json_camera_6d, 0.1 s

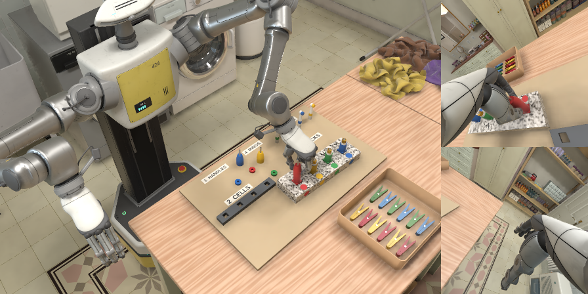R -272 215 953, 6 67 74, 58 58 -58, 104, tips 9 -10 133, 25 112 135, 7 113 135, -11 113 131. L 241 69 1238, 6 67 74, -82 -39 42, 10, tips 15 -31 134, 17 -68 135, 7 -47 69, -11 -45 62. Base. Camera 1076, -6 -68 -73
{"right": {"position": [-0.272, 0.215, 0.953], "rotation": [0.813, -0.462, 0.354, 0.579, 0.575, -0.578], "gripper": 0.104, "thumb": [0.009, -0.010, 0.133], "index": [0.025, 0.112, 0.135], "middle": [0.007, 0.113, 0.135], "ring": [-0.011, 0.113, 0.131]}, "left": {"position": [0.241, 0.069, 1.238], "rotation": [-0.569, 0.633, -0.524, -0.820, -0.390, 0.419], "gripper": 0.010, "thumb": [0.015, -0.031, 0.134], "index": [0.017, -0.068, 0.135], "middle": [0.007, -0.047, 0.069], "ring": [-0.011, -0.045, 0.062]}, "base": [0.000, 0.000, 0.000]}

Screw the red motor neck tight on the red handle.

{"right": {"position": [-0.272, 0.215, 0.953], "rotation": [0.813, -0.461, 0.356, 0.579, 0.575, -0.578], "gripper": 0.104, "thumb": [0.009, -0.010, 0.133], "index": [0.025, 0.112, 0.135], "middle": [0.007, 0.113, 0.135], "ring": [-0.011, 0.113, 0.131]}, "left": {"position": [0.242, 0.069, 1.238], "rotation": [-0.880, 0.384, -0.280, -0.471, -0.627, 0.620], "gripper": 0.000, "thumb": [0.016, -0.045, 0.131], "index": [0.019, -0.054, 0.131], "middle": [0.007, -0.048, 0.068], "ring": [-0.011, -0.047, 0.061]}, "base": [0.000, 0.000, 0.000]}
